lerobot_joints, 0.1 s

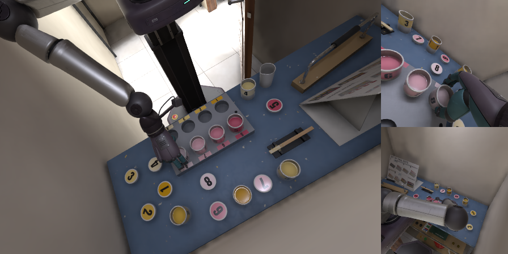R joints 76 86 47 107 26 -26 -101, 474 -186 70, 0 0 -100, 100 -3 0, 48, tips 15 15 125, 24 78 126, 6 78 125, -10 43 56, -22 42 51. Torso joints 875. Base. Camera 733 -88 697, -47 -2 -88, 43 87 -25
{"j1.pos": 76.3, "j2.pos": 86.3, "j3.pos": 46.9, "j4.pos": 107.0, "j5.pos": 26.3, "j6.pos": -25.7, "j7.pos": -100.5, "grip.pos": 50, "thumb_x.pos": 15.3, "thumb_y.pos": 15.3, "thumb_z.pos": 124.5, "index_x.pos": 23.9, "index_y.pos": 78.2, "index_z.pos": 125.6, "middle_x.pos": 5.8, "middle_y.pos": 78.2, "middle_z.pos": 125.4, "ring_x.pos": -10.0, "ring_y.pos": 43.1, "ring_z.pos": 55.7, "little_x.pos": -21.9, "little_y.pos": 41.7, "little_z.pos": 50.6, "t1.pos": 874.6, "forward.pos": 0.0, "left.pos": 0.0, "turn_left.pos": 0.0}

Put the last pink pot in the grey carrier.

{"j1.pos": 76.3, "j2.pos": 86.3, "j3.pos": 46.9, "j4.pos": 106.9, "j5.pos": 26.3, "j6.pos": -25.6, "j7.pos": -100.5, "grip.pos": 51, "thumb_x.pos": 15.3, "thumb_y.pos": 13.3, "thumb_z.pos": 124.5, "index_x.pos": 23.9, "index_y.pos": 80.2, "index_z.pos": 125.5, "middle_x.pos": 5.8, "middle_y.pos": 80.3, "middle_z.pos": 125.4, "ring_x.pos": -10.3, "ring_y.pos": 42.5, "ring_z.pos": 55.9, "little_x.pos": -21.3, "little_y.pos": 41.3, "little_z.pos": 50.8, "t1.pos": 874.6, "forward.pos": -0.2, "left.pos": 0.0, "turn_left.pos": 0.0}
